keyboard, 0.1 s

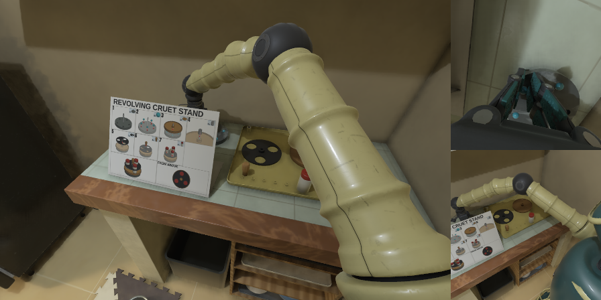R -128 555 796, 0 100 0, 22 0 97, 15. Base. Camera 595, 0 64 77, 100 0 0

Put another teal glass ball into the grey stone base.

> x4
